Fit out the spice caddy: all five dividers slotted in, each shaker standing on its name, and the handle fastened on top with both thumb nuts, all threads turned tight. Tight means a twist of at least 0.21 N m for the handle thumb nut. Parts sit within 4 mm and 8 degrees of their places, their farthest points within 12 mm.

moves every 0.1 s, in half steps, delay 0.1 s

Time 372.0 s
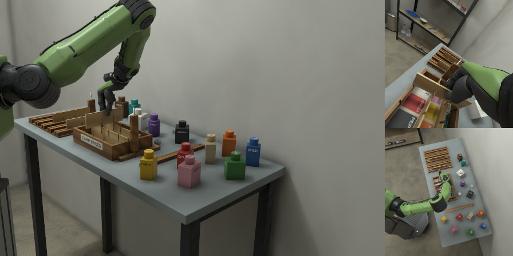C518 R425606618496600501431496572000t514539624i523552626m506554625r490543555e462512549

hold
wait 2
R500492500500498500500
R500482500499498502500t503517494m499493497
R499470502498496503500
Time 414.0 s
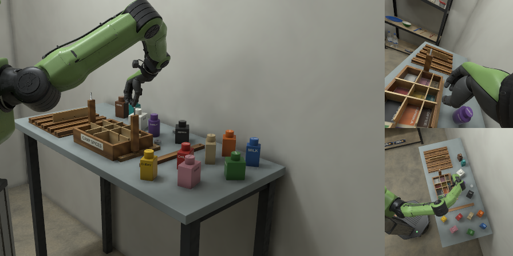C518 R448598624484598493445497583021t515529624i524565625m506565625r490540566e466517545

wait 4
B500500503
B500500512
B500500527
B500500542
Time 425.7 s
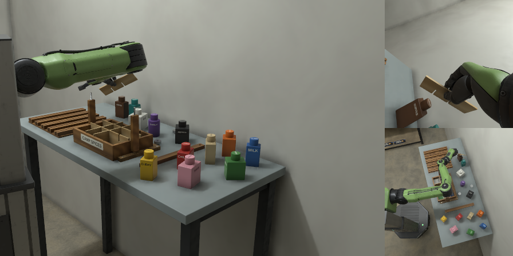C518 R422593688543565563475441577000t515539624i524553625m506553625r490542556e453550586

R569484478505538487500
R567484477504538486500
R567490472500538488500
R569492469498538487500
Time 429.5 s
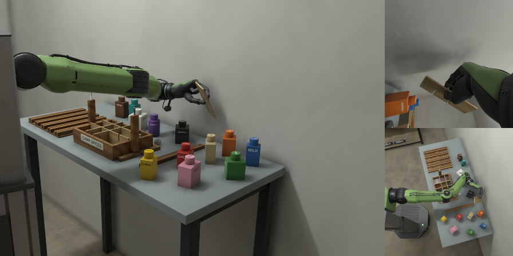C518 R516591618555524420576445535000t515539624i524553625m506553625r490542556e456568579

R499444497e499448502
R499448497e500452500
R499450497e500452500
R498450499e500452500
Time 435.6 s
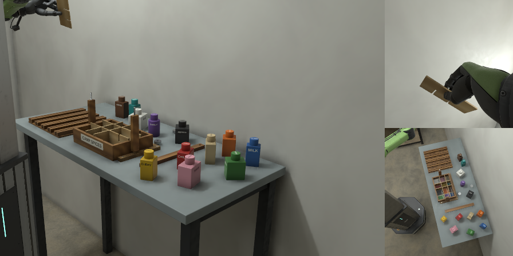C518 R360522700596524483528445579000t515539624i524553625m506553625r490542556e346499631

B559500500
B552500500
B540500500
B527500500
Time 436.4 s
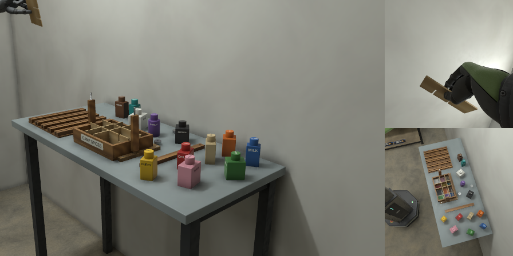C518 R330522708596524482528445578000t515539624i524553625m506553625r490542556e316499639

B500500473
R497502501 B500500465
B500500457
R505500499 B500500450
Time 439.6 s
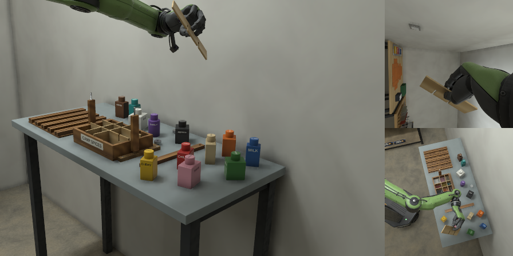C518 R502522529504524403583445490000t515539624i524553625m506553625r490542556e431499528

hold
hold
R501500498500500500500
hold
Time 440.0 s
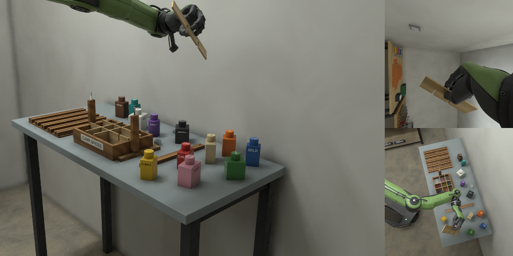C518 R502522530504524403583445490000t515539624i524553625m506553625r490542556e431499528

hold
hold
R498506503504500500500
R497514510511500502500
R494524518520500502500
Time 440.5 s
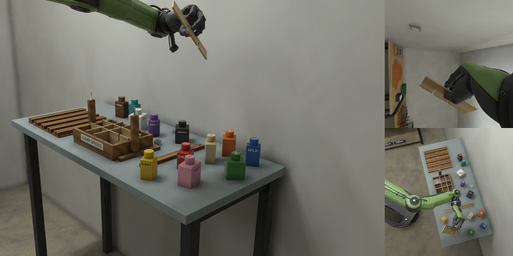C518 R502523530504525403583445489000t515539624i524553625m506553625r490542556e431500528

R492530525524500502500
R487540534530500504500t502516495i498491497r500501500
R483546545535500504500
R481548556538500502500
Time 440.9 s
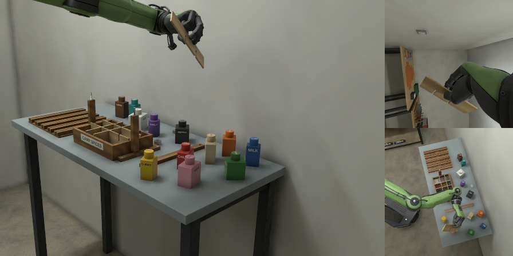C518 R500529535503540409584449481000t515539624i524553625m506553625r490542556e430503530

R478548561538498502500
R474552568537498503500
R471552573537498503500
R466552578538500502500
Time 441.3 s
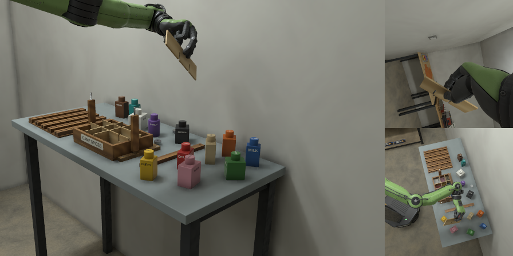C518 R496541548503563423585458469000t515539624i524552626m507553625r490543556e428510535

R463552580537500501500
R460552581534502501500
R457550581534502501500
R454548579532504500500
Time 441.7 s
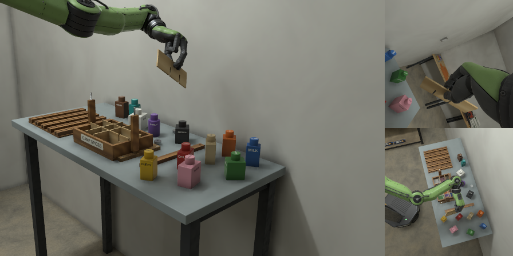C518 R488552565502581441585468459000t515539624i524552626m507553625r490543556e424517542

R452548578531504499500
R448550576528504500500
R444550576528506500500
R440552571526508499500
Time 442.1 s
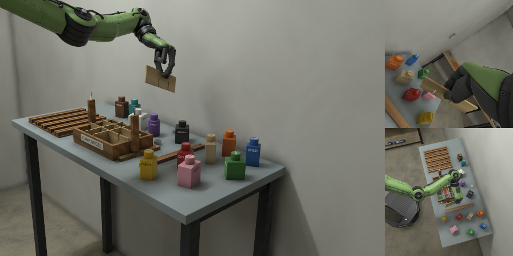C518 R479563582501592460584478451000t515539624i524552626m507553625r490543556e419524549

R437552565524508498500
R431556559523510497500
R429562551523512497500
R428570537518512497500
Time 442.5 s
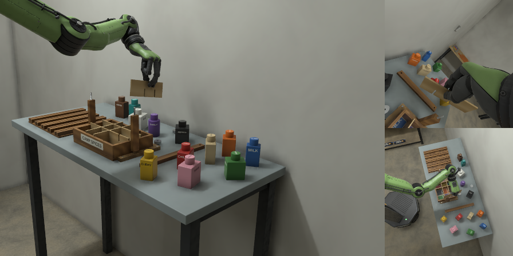C518 R466574596500597477581486443000t515539624i524552626m507553625r490543556e412532554

R431578522516512496500t502517493m499492496
R436580507515512495500
R445580496513512494500
R458570489510510494500
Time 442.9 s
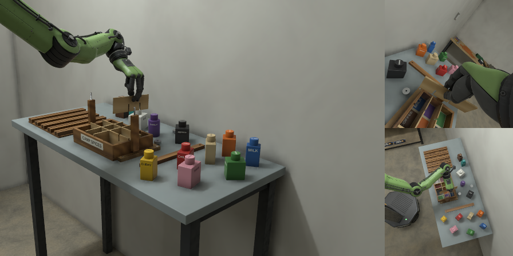C518 R451590601502599489575491434000t515539624i524553626m506553625r490543556e404541554

R471558490508506498500
R485546494
R497538498503502502500
R500522500
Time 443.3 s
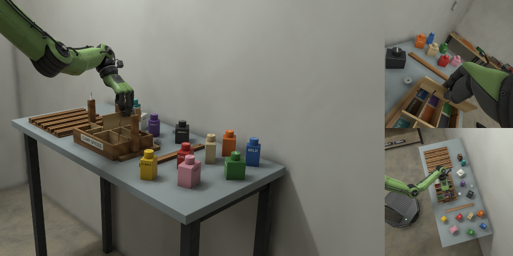C518 R445602599504600495571493430000t515539624i524553626m506553625r490543556e400547550

hold
hold
hold
hold
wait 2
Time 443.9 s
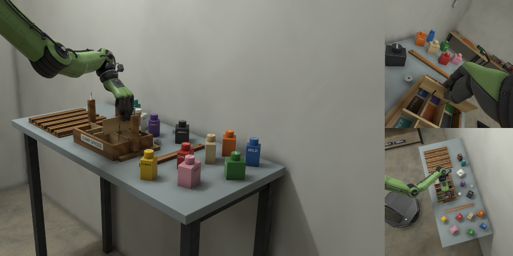C518 R445605600504600495571494430000t515539624i524553626m506553625r490543556e399547551

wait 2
R501498498501502498500
R501498498501504498500
R501500498
hold
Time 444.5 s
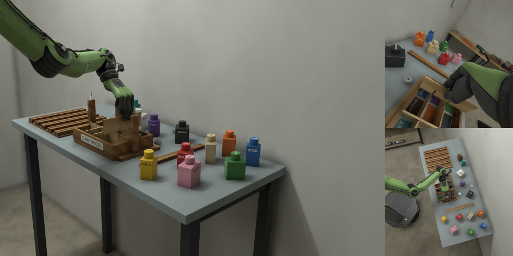C518 R445605599504600496570494429000t515539624i524553626m506553625r490543556e399547551

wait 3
R498500499501500498500
R497500498
hold
hold
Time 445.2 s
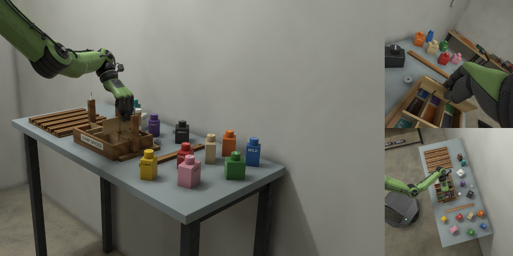C518 R445605599505600496570494429000t515539624i524553626m506553625r490543556e399547550

hold
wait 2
R500504500
R500516500e500516500
R499528502e500532500
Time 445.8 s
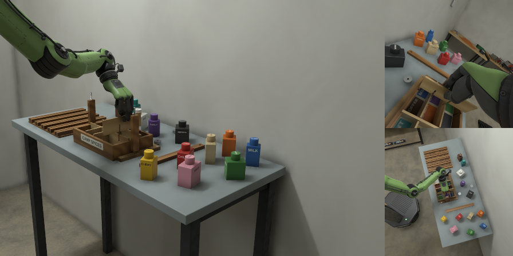C518 R445606599505600496570494429000t515539624i524553626m506553625r490543556e399547550

R499532502e500536500
R501520503e500522500
hold
hold
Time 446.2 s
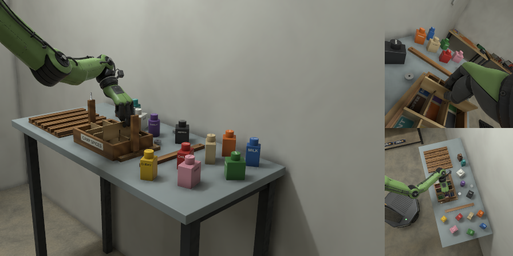C518 R445611599505600496570494429000t515539624i524553626m506553625r490543556e399553550

hold
R499502497t504527488i496485493m499487494
Rt506537479i494480489m498481489
Rt506538478
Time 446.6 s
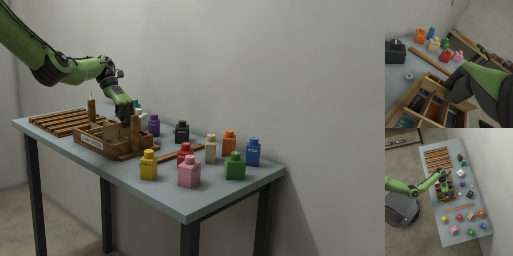C518 R445611599505600496570494429000t515539624i526552625m507553625r490543556e399553550

Rt506540477i492480490m497481488
Rt506539477
Ri493479489
R500502500
R500510500e499510502
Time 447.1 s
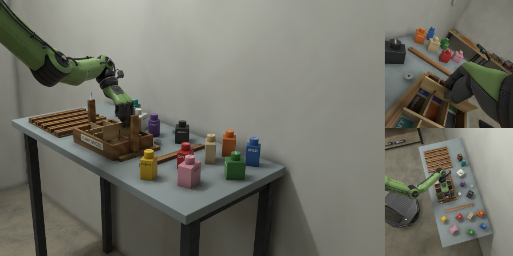C518 R445611599505600496570494429000t515540624i525552625m507552625r490543556e399554550

R500528500e499526502
R500544500e499540502
R500552500499500502500e499546502
R499550502e499546502
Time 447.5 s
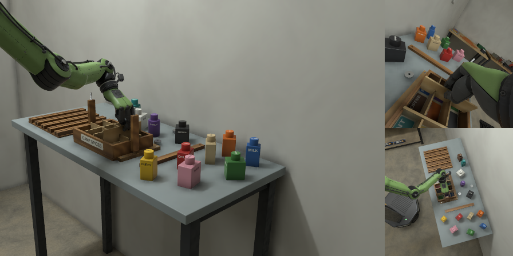C518 R445615599505600496570494428000t515540624i525552625m507552625r490543556e399558550

R498538499e500540500
R498520499e501522498
hold
hold
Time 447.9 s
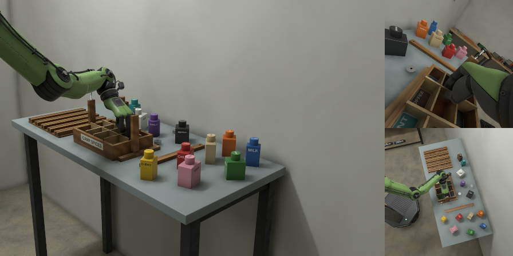C518 R445622599505600496570493428000t515540624i525552625m507552625r490543556e399565550

R500508500t504529487i495485493m498486493
R500506500t501509497i499495498m499496498
Rt500499500i501501500m499501500
R500504500500500500500t500498500i502502500m498502500
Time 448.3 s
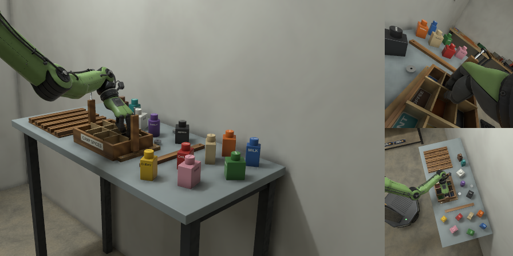C518 R445622599505600496570493428000t515539624i523552626m508553626r490543556e399565550

R500498500t500497500i500503500m500503500
R500488500498500499500t500496500i500505500m500505500
R500474500t500492500i500510500m500509500r500498504
R497466501498500496500t500495500i500508500m499507500r500499505
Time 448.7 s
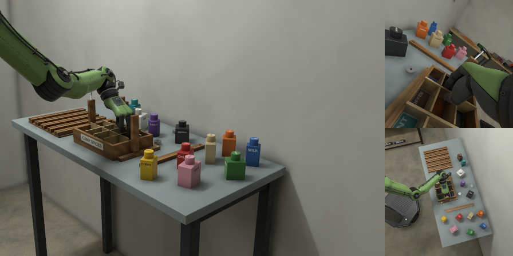C518 R445621599505600495570493429007t515535624i525557626m507557625r490543556e400565550

R497462501i499505500r500499505
R500464500497500498500r500499506
R500472500
R500482500498500499500r500499504
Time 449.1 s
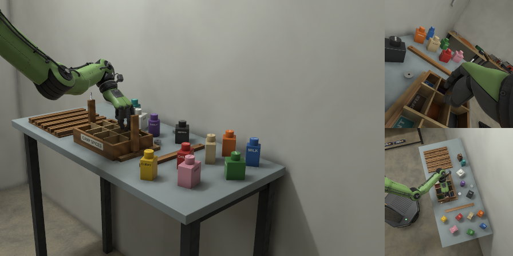C518 R445613599507600494569491429018t515531624i524563626m506563625r490541563e401563550

hold
R500496500
hold
hold
R501492505501498498500
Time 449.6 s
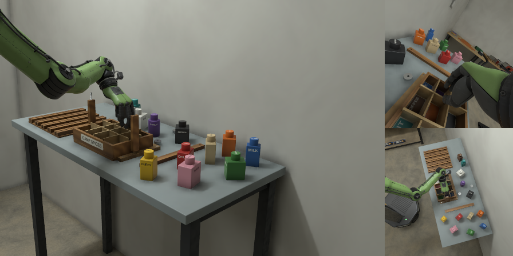C518 R445611599507599493569490429018t515531624i524563626m506563625r490540566e402563550

R506484513504494498500t500498500i500502500m500502500
R515476522506488497500
R523474532508480498500t500496500i500504500m500504500
R528470539507474500500t500496500i500504500m500504500
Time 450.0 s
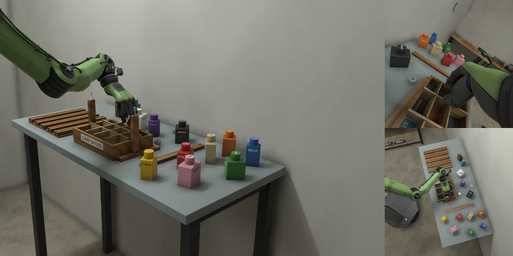C518 R447608602509600497573491433021t515529624i524565626m506565626r490540566e403562550

R531470546504470500500t500496500
R530470548502466501500t500495500i500505500m500505500
R528470544499466502500i500503500m500503500
R523474539498470503500t500495500i500505500m500505500
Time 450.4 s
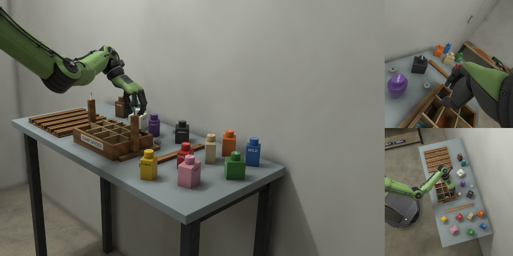C518 R454602612508600501587494450031t515524624i524570626m506570626r490540566e405559552

R519480532498476503500
R514486524499482502500t501497500i500503500m500503500
R512490516500486500500
R507494508500492500500
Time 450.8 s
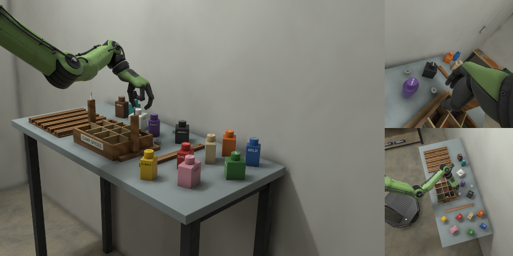C518 R457598618506600501593495465039t515520624i524574626m506574626r490540566e407556555

Rt500499500
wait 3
R498500499
hold
R498500499
hold
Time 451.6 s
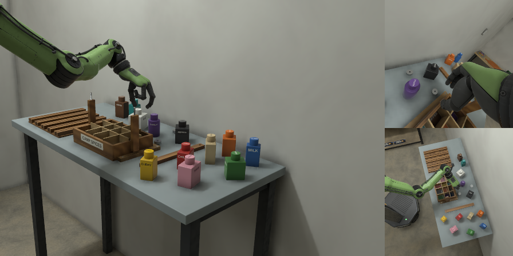C518 R458598618506600501594494467041t515519624i524574626m506574626r490540566e407556555

hold
B500500497
B500500487
B500500471
R501500498 B500500455
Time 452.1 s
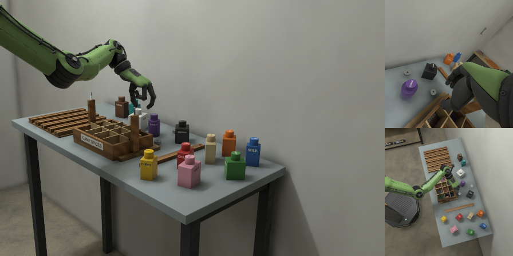C518 R460598615506600501593494465041t515519624i524574626m506574626r490540566e407556554

R502500497500500500500 B500500443
R502500497 B500500434
R501500498 B500500427
B500500423
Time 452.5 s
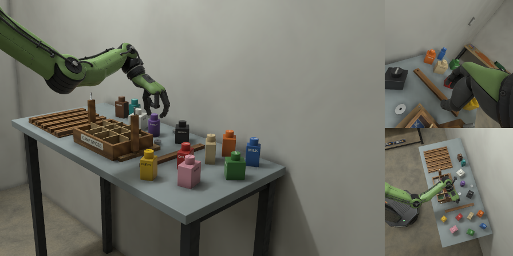C518 R475598587506600499586494450041t515519624i524574626m506574626r490540566e413556538

B500500422
B500500425
B500500432
B500500442
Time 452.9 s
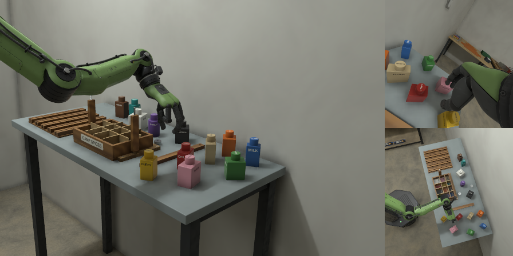C518 R488598548506600498573494432041t515519624i524574626m506574626r490540566e416556514

B500500454
B500500467
B500500482
R499498502
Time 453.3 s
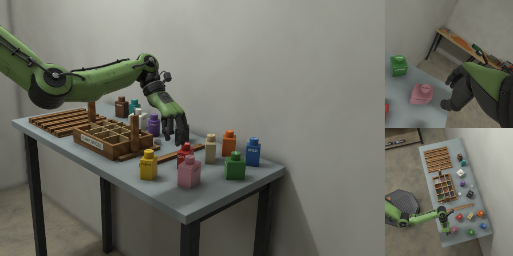C518 R491598526506600498565494424041t515519624i524574626m506574626r490540566e415556498

R498498503
hold
hold
hold
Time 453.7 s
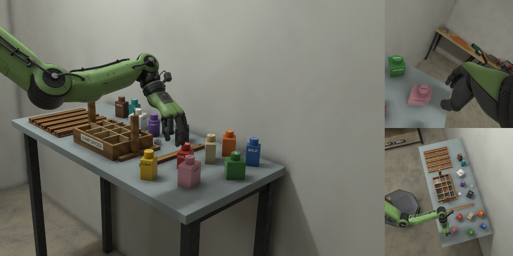C518 R491598526506600498564494424041t515519624i524574626m506574626r490540566e415556497

hold
R507496504500494500500
R513492510499488502500
R522488513498482503500
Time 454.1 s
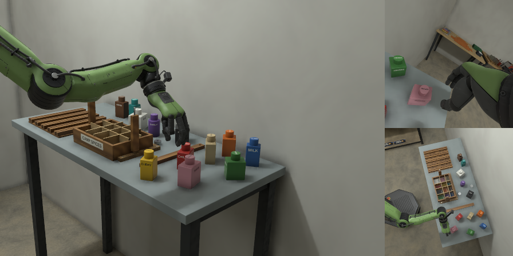C518 R492597526506600498566494425041t515519624i524574626m506574626r490540566e415555497

R531488518497476505500
R538490522497468505500
R540496526497464505500
R536514526498468503500
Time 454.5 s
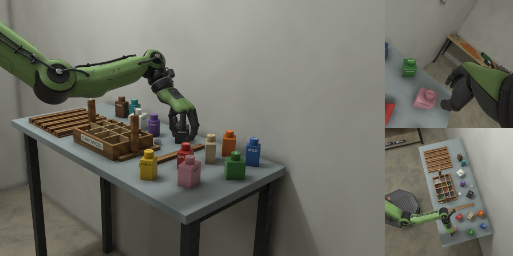C518 R498595530502600496579496439041t515519624i524574626m506574626r490540566e417553501

R527534521501474503500
R515544514502484501500
R506538506502492501500
R502522501
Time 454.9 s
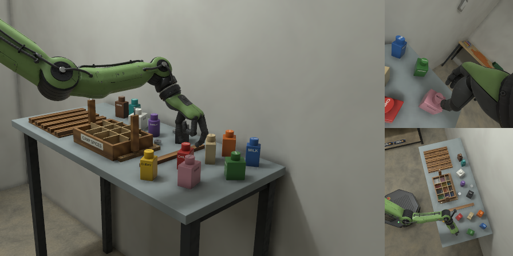C518 R503602533501600497588498453041t515519624i524574626m506574626r490540566e418552505

hold
hold
hold
hold
R500516500503500499500
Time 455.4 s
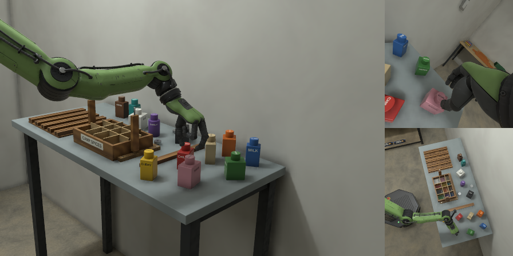C518 R503604533501600497588498453041t515519624i524574626m506574626r490540566e417553506

R500530500
R500540500503498502500
R500538500503498502500
R499534502
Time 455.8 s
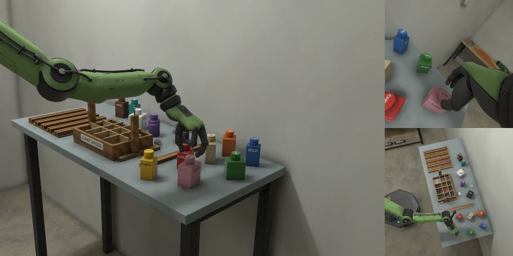C518 R503610533500600499589500454041t515519624i524574626m506574626r490540566e417553507

R498526499503500499500
R500514500
R500504500500500500500
hold
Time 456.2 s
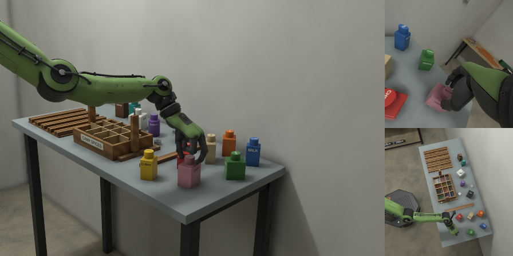C518 R503614533500600501589500454041t515519624i524574626m506574626r490540566e416554508

Rt500504500i500495500m500495500
Rt500505500i500494500
R498500499i500494500m500494500
Rt500504501i500494500m500494500
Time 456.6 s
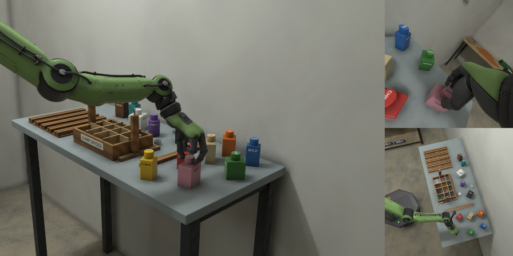C518 R503614534500600501589501454033t515523624i524570626m506570626r490540566e416554508

R500500500i500494500m500494500
Rt500504500i500494500m500494500
Ri500494500m500499500
Rt500506499i500498499m500498499
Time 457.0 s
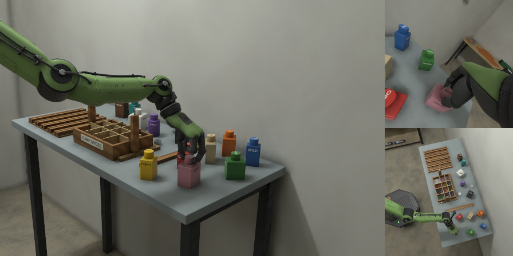C518 R503614533500600501589500454025t515525625i524564626m506565626r490540566e416554508

Rt500510498i499497499m500497498r500500498
Rt501513497i499496498m500495498r500500497
Rt501510497m500496498
Rt501509498r500500497
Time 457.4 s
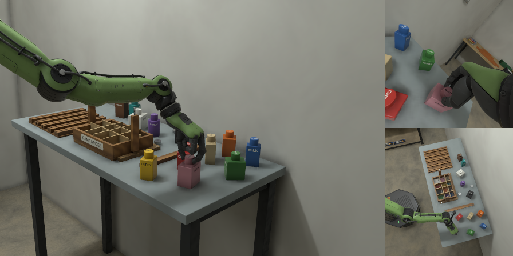C518 R503614533500600501589500454023t515526625i524564626m506565625r490540564e416554508

Rr500500497
hold
Ri499496499r500500497
hold
hold
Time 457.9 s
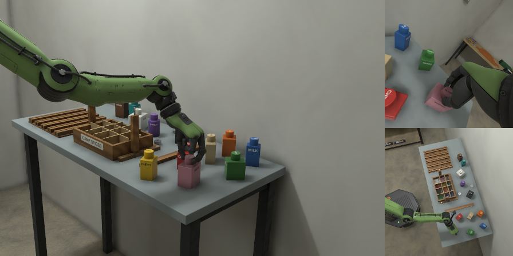C518 R503614533500600501589500454023t515526624i524564625m506565625r490540560e416554508

R500498500r500501498
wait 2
R500482500498500499500r500501499
R499466502
R496446507497500498500
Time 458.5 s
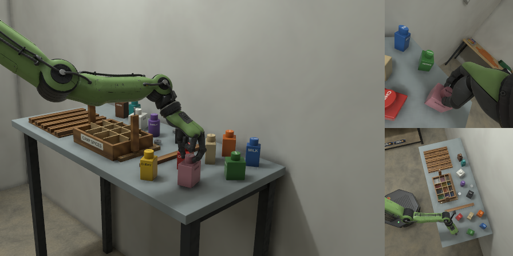C518 R503612533500600500589500454024t515526624i524564626m506565625r490542557e416554508

R490434517494496499500
R479424536494488499500t502510498i499495499m500495499r500501499
R468426555496482500500t502512497i499494498m500495498
R457432570496476500500t502513497m500494498
